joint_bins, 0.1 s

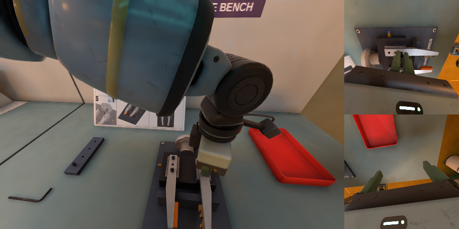R joints 52 117 0 115 122 -97 22, 342 -458 187, 0 0 -100, 0 -100 0, 110. L joints 164 -2 -110 96 133 -69 154, 388 -80 103, 0 0 -100, -95 32 0, 9. Torso joints 335. Base. Head 0 35. Camera 225 0 373, 82 0 -57, 0 -100 0

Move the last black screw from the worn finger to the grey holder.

127 129 129 128 129 128 128 255 120 139 140 132 118 115 117 0 127 128 128 128 128 128
